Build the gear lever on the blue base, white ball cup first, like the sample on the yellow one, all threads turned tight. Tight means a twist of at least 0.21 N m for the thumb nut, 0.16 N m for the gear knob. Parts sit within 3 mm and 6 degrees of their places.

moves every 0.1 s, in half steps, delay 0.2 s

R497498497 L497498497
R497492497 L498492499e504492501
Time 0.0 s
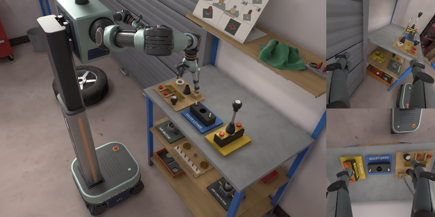C542 R539710530500600500445500584126t500425646i512574647m488574647e502618467 L482741717577536447449485415126t500575645i512426647m488426647e401694682

R497480497e502478504 L498478499e504478501
R497462497e500462503 L498460499e502464501
R495450496e499456502 L497450497e497460500
R495446496e497454500 L495446496e496460499
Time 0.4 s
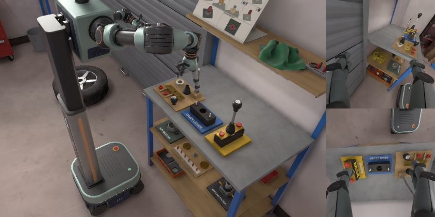C542 R539707530500600500445500584126t500425646i512574647m488574647e501616467 L482738718577536447449485415126t500575645i512426647m488426647e401693682

R497452497e500452503 L497450497e500456500
R497456497e502452504 L497454497e504456501
R497460497e503454505 L498460499e507456501
R498470499e506454508 L498472499e513452503
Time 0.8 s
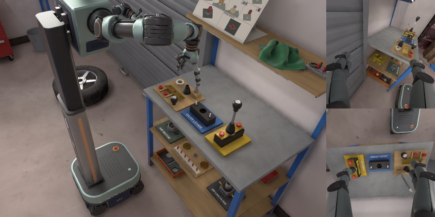C542 R539696530500600500445500584126t500425646i512574647m488574647e501608467 L482728717577536447449485415126t500575645i512426647m488426647e400684681

Re506468508 Le513468503
L497496497
hold
hold
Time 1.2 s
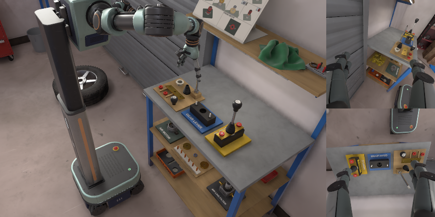C542 R539692530500600500445500584126t500425646i512574647m488574647e502600467 L482724717577536447449485415126t500575645i512426647m488426647e401676682

hold
L487500494502492501500t500494500i500506500m500506500
L477504487503484503500t500488500i500512500m500512500
L468508479503482503500t500488500i500512500m500512500
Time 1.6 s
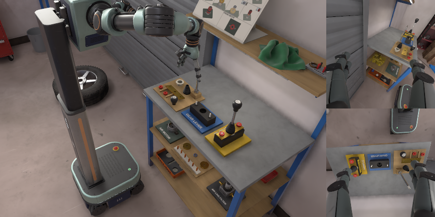C542 R539692530500600500445500584126t500425646i512574647m488574647e502600468 L482723717577536447449485415126t500575645i512426647m488426647e401677682

L470504480503482500500t500490500i500511500m500511500
R495498496 L465506479504474501500t500493500i500511500m500511500
L462510477505466504500t500494500i500504500m500504500
L459510471505462507500t500495500i500504500m500504500
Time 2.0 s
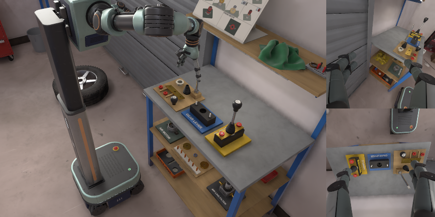C542 R539692530500600500445500584126t500425646i512574647m488574647e502600467 L476725714583539460462486408104t500561646i512440647m488440647e384685676

L456512469506456508500t500502500i500501500m500501500
L451514465506448508500t500496501i500509500m500509500
L457510467505452507500t500498500i500502500m500502500
L469506475503464505500t500496500i500502500m500502500
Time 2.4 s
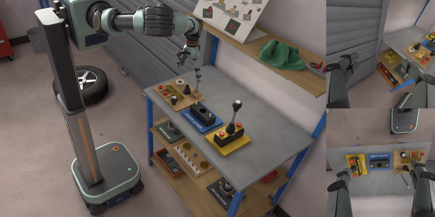C542 R539692530500600500445500584126t500425646i512574647m488574647e502600467 L469728710588545484488489401095t500557646i512445647m488445647e358686669

L479504485502472504500t500485499i500509500m500509500
L480506486502474504500t500500499i500498500m500498500
L479504485501474506500
L477504484501476506500
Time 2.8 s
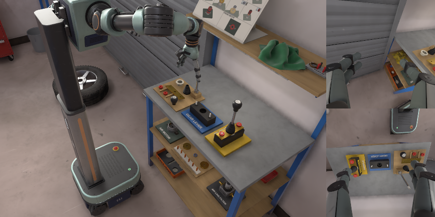C542 R539692529500600500445500584126t500425646i512574647m488574647e502600468 L461731705586550513519492402080t500549646i512452647m488452647e343682663

L477504484501476506500t500503500
L477506484501474506500
L479506485501474506500
L479506485501472506500
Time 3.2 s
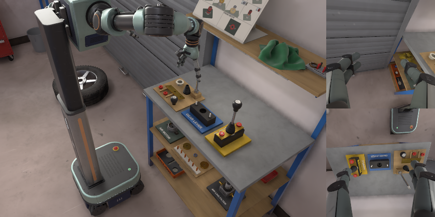C542 R539692530500600500445500584126t500425646i512574647m488574647e502600468 L457732702580553528536494407090t500554646i512447647m488447647e338682658

L470510480499464507500
L458512473500452510500
L447516464498444512500
L435518457495440512500
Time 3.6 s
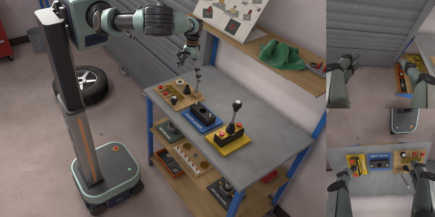C542 R539692530500600500445500584126t500425646i512574647m488574647e502600468 L451735699568557546558496418090t500554646i512447647m488447647e337687648

L421524451497452510500
L411528448498472506500
L414530453
L433524465
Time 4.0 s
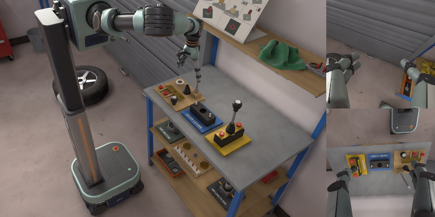C542 R539692529500600500445500584126t500425646i512574647m488574647e502600468 L436739689543563565584500445090t500554646i512447647m488447647e340694621

L455516479
hold
L496500499
hold
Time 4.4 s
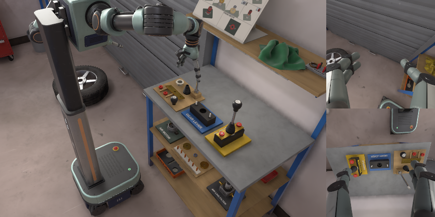C542 R538692529500600500445500584126t500425646i512574647m488574647e502599468 L424743683542563566585500447090t500554646i512447647m488447647e330686613

hold
B499496498
B498486494
B496472489
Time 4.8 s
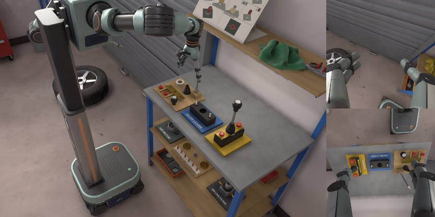C542 R539692529500600500445500584126t500425646i512574647m488574647e502599468 L424744683541563566585500447090t500554646i512447647m488447647e329686613

B494458483
B492447479
B491441476
B490438475
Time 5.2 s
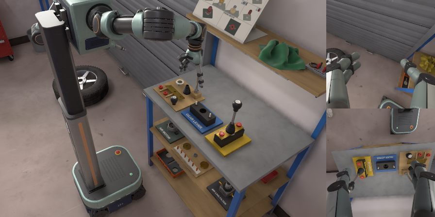C542 R542691514500600499449501586126t500425646i512574647m488574647e503600455 L433744671544563564582499443090t500554646i512447647m488447647e335686606

B491440475
B491444477
B493453480
B494464485
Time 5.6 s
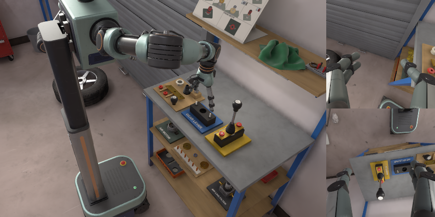C542 R550692476500600500455500589126t500425646i512574647m488574647e505600424 L453743642548563561578500438090t500554646i512447647m488447647e349686586

B497476490
B499490495
B501498492
B501498482
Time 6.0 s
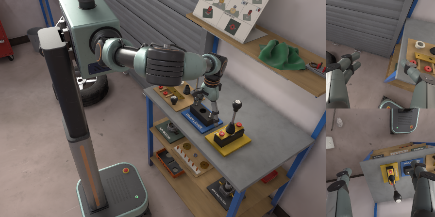C542 R552692457500600500459500591126t500425646i512574647m488574647e506599404 L461743627551563559576500435090t500554646i512447647m488447647e357686574

B502494468
B502490455
B502488444
B502486436
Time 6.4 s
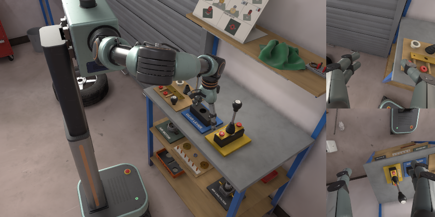C542 R548691451500600499465501594126t500425646i512574647m488574647e501599399 L470744625555563555571499430090t500554646i512447647m488447647e361686576

B503485429
B503484424
B503484422
B503485425
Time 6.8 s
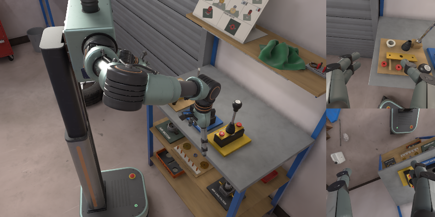C542 R538692419500600500484500599126t500425646i512574647m488574647e482600381 L494743606564563544556500417090t500554646i512447647m488447647e377686580

B503485426
B502486433
B502488442
B502490452
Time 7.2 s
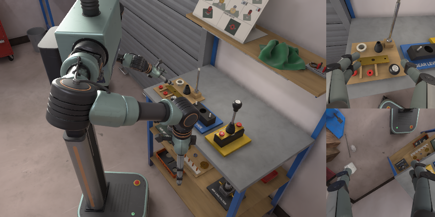C542 R518692391500600500506500600126t500425646i512574647m488574647e455600365 L517744583572563528537500407090t500554646i512447647m488447647e397686583

B502493464
B501496478
B500499490
hold
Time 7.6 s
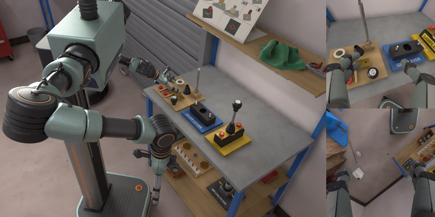C542 R503692375500600500519500598126t500425646i512574647m488574647e435600357 L527743566575563519524500403090t500554646i512447647m488447647e410686581

hold
hold
hold
hold
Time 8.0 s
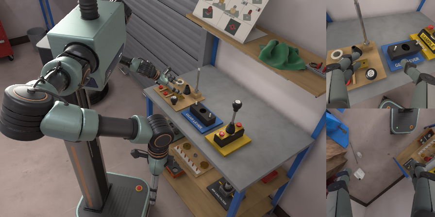C542 R503692376500600500519500598126t500425646i512574647m488574647e433599357 L528744566576563518523500403090t500554646i512447647m488447647e412686582

L504506529497492510500t500490500i500507500m500507500
L510516560494482521500t500487500i500511500m500511500
L517524586489472532500t500489500i500511500m500511500
L519530596483464540500t500501500i500501500m500501500
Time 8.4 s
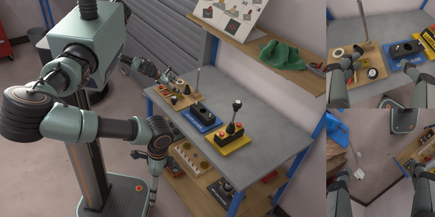C542 R502692375500600500519500598126t500425646i512574647m488574647e433600357 L528744569572567520527500404084t500550646i512449647m488449647e414686585

L521528597479460545500t500493499i500506499m500506499
L517524589477460543500t500503500i500503500m500503500
L516522588473460542500t500500499
L515522592470458540500t500495500i500504500m500504500
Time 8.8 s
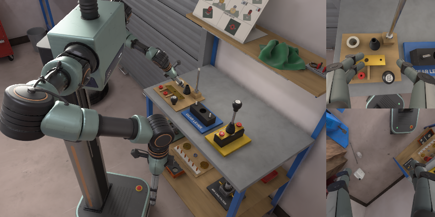C542 R503692376500600500519500598126t500425646i512574647m488574647e433600357 L532751588544586525551499414068t500542646i512457647m488457647e437678609

L515524598467460537500t500498500i500501500m500501500
L515526598466462532500
L513526591473470524500i500499500m500499500
L511530579479478516500
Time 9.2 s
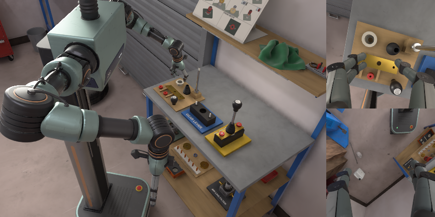C542 R503692375500600500519500598126t500425646i512574647m488574647e433600357 L535757609511599513574500433062t500540645i512461647m488461647e457666619

L506538556488488508500i500499500m500499500
L502542530496496502500
L497528510
hold
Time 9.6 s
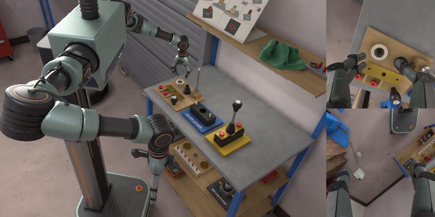C542 R503692376500600500519500598126t500425646i512574647m488574647e433600357 L538764623500600499583500444064t500541646i512460647m488460647e465672615

L497500500
hold
L497500500
L497514497
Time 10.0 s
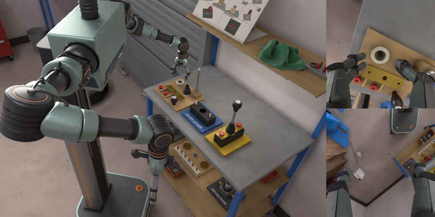C542 R503692375500600500519500598126t500425646i512574647m488574647e433600357 L538767623500600500583500444064t500541646i512460647m488460647e466675613

L495530496
L495534496
L497530497
L497528500
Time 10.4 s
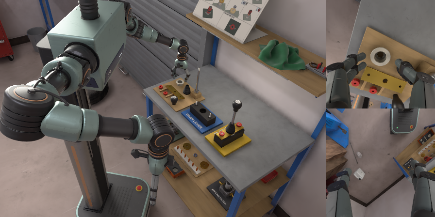C542 R503692375500600500519500598126t500425646i512574647m488574647e433600357 L537771623500600500583500444064t500541646i512460647m488460647e466678611

L497524500
L497514500
hold
hold
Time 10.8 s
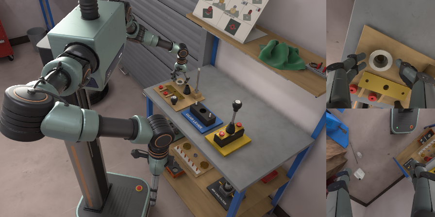C542 R503692375500600500519500598126t500425646i512574647m488574647e433600357 L537777623500600500583500444064t500541646i512460647m488460647e468682607

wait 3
L497498500
L496496502
hold
L497498500
hold
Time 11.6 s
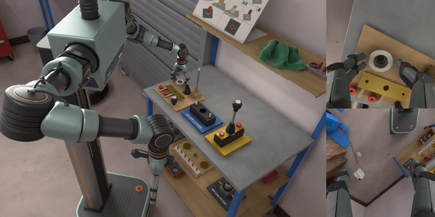C542 R503692375500600500519500598126t500425646i512574647m488574647e433600357 L537777623500600500583500444064t500541646i512460647m488460647e468682606

Lt500497500i500503500m500503500
Lt500495500i500505500m500505500
hold
Lt500495500i500505500m500505500
Lt500495500i500505500m500505500
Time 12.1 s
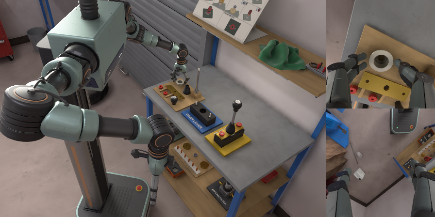C542 R503692375500600500519500598126t500425646i512574647m488574647e433600357 L537777623500600500583500444059t500538646i512463647m488463647e468682606

Lt500495500i500505500m500505500
Lt500495500i500505500m500505500
Lt500499500i500501500m500505500
Lt500498500i500501500m500501500
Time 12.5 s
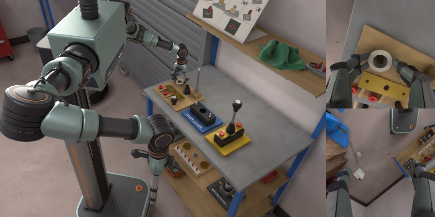C542 R503692375500600500519500598126t500425646i512574647m488574647e433600357 L537777623500600500583500444050t500534646i512467647m488467647e468682606

Lt500494499i500504499m500503499
L498496499t500493498m500503499
L498474499t500493498i500505499m500505499
L498450493
L497442469500506500500t500494499
L494448441500512500500
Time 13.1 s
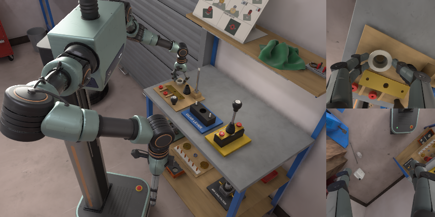C542 R503692375500600500519500598126t500425646i512574647m488574647e433600357 L537774623500600500583500444047t500532645i512468647m488468647e467681608

L494452415500524500500
L496448398499536502500
L496446391499544502500
L498448389500548500500
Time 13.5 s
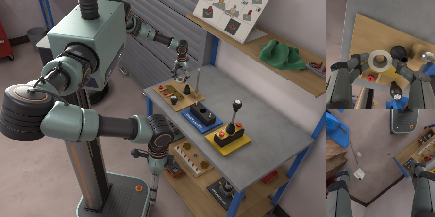C542 R503692376500600500519500598126t500425646i512574647m488574647e433600357 L536763609500600500575500433047t500532645i512468647m488469647e462675613

L503452389500552500500
L513458389499554502500
L529470392499554502500
L547484396500552500500
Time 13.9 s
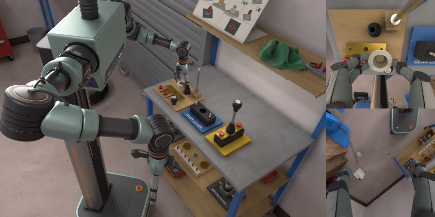C542 R503692375500600500519500598126t500425646i512574647m488574647e433600357 L536754588500600501550501414047t500532645i512468647m488469647e461680610

L562496399500552500500
L572506409500550500500
L578510411500546500500
L574512416500540500500
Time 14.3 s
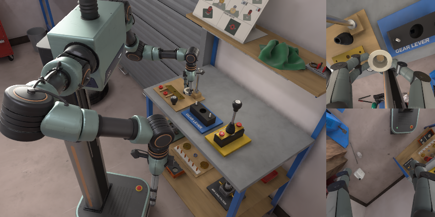C542 R503692375500600500519500598126t500425646i512574647m488574647e433600357 L548750563500600500509500400047t500532645i512468647m488469647e469697586

L565514427500532500500
L554516441498522499500
L533528463498512499500
L513538485
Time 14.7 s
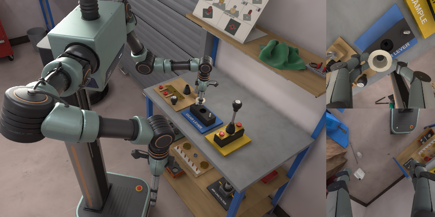C542 R503692375500600500519500598126t500425646i512574647m488574647e433600357 L561753548499600501485500401047t500532645i512468647m488469647e483701562

L503528497
L500510503
L499500504
hold
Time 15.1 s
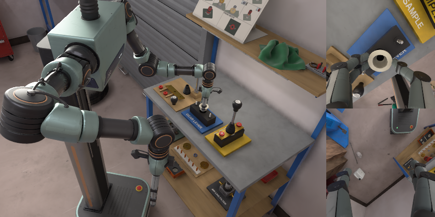C542 R503692375500600500519500598126t500425646i512574647m488574647e433600357 L566759542499600500479500402047t500532645i512468647m488469647e488700555

hold
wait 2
L499498504
hold
hold
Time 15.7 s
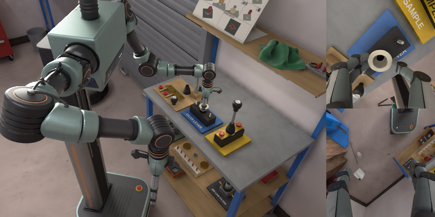C542 R503692375500600500519500598126t500425646i512574647m488574647e433600357 L566759543500600500479500402047t500532645i512468647m488469647e488700555

hold
L496506499
L494512498501500498500
L496516499
L497516500
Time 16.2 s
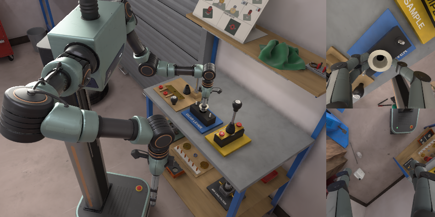C542 R503692375500600500519500598126t500425646i512574647m488574647e433600357 L566760543500600500479500402047t500532645i512468647m488469647e488700555

L499516502
L497516503
L499514502498500499500
L499512502
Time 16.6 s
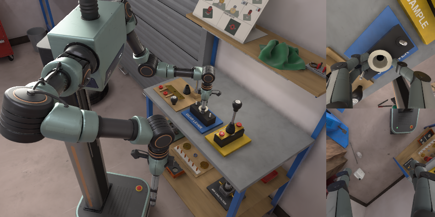C542 R503692375500600500519500598126t500425646i512574647m488574647e433600357 L566764542500600501479501402047t500532645i512468647m488469647e487700554

hold
hold
hold
hold
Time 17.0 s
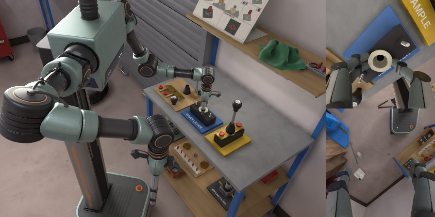C542 R503692375500600500519500598126t500425646i512574647m488574647e433600357 L566766542501600500479500402047t500533645i512468647m488469646e487700554

Lt500497500i500503500m500502500
L496500502t500499500i500500501m500500501
L496498502t500502500i500498500m500498500
L497494503t500503500i500497500m500497500
L496470507t500504500i500496500m500496500
L494446516500496497500
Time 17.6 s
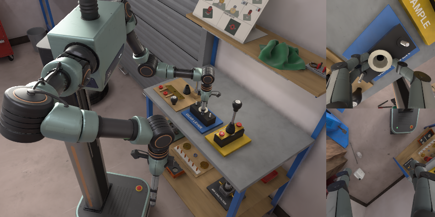C542 R503692375500600500519500598126t500425646i512574647m488574647e433600357 L566766542501600500479500402048t500533646i512468647m488468647e487701554

L484438539497480485500m500497500
L476442558496464471500
L471448564499450460500t500501500
L472454560502444453500
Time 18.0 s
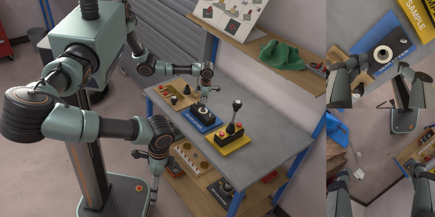C542 R503692375500600500519500598126t500425646i512574647m488574647e433600357 L565757546505600500485501401056t500537646i512464647m488465647e483702560

L474458554507442451500
L476460548514442452500
L480462543518444456500
L480462543521444458500
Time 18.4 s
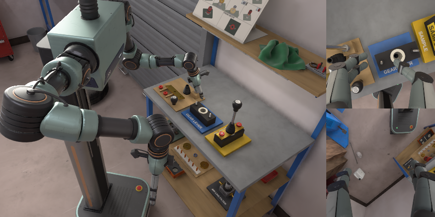C542 R503692376500600500519500598126t500425646i512574647m488574647e433600357 L560747559536593509525500403057t500538646i512464647m488463647e463703574

L480462546525444461500
L479462550528448466500
L480460553527454473500
L483464556522464479500
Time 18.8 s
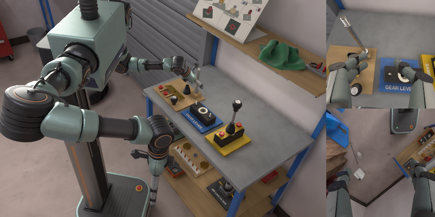C542 R503692375500600500519500598126t500425646i512574647m488574647e433600357 L557739567551578536557500418058t500538646i512464647m488463647e450705566

L496484556515478489500
L509504552
L511508534
hold
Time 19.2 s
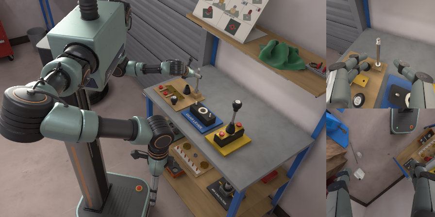C542 R503692375500600500519500598126t500425646i512574647m488574647e433600357 L554731580549559564580500440058t500538646i512464647m488463647e448706562

hold
hold
hold
hold
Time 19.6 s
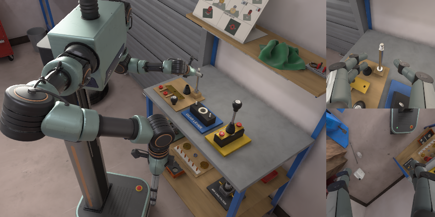C542 R503692376500600500519500598126t500425646i512574647m488574647e433600357 L555732585548559565580500440058t500538646i512464647m488463647e450705567

L499502502
L499502502
hold
hold
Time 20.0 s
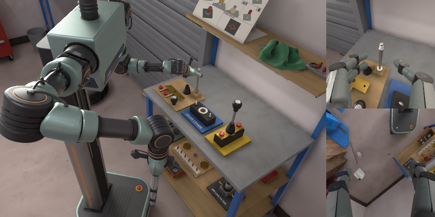C542 R503692375500600500519500598126t500425646i512574647m488574647e433600357 L555732584548559565580500440058t500538646i512464647m488463647e450705567

L504506508t500496500i500505500m500504500
L512514517t500488500i500512500m500512500
L515518523498500499500t500488500i500513500m500512500
L513518521t500498500i500502500m500501500
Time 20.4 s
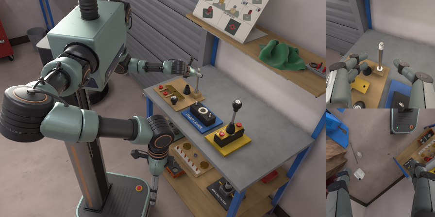C542 R503692375500600500519500598126t500425646i512574647m488574647e433600357 L555733585548559565580500440057t500538646i512464647m488464647e451705567

L512516520t500495499i500505499m500504499
L510512516t500496500m500504500
L507510514t500495499m500504499
L505508512t500495499i500505499m500505499
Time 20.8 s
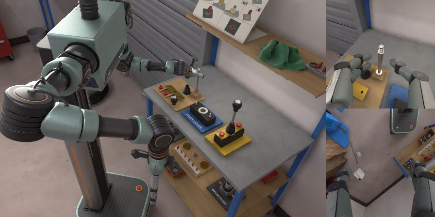C542 R503692375500600500519500598126t500425646i512574647m488574647e433600357 L559737589548559565580500440038t500528645i512474647m488472647e453704571

L502506510t500499500i500501500m500502500
Lt500498500i500501500m500502500
L499498502t500501501i500499501m500500501
hold
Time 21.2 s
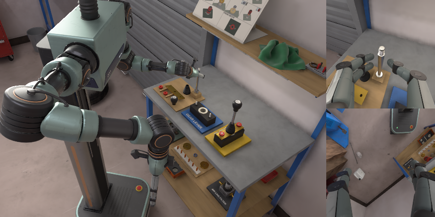C542 R503692375500600500519500598126t500425646i512574647m488574647e433600357 L560739591548559565580500440029t500523645i512478646m488477646e455704573

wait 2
Lt500495500i500506500m500505500
hold
Lt500494500i500506500m500506500
Lt500495500i500506500m500506500
Lt500495500i500506500m500506500
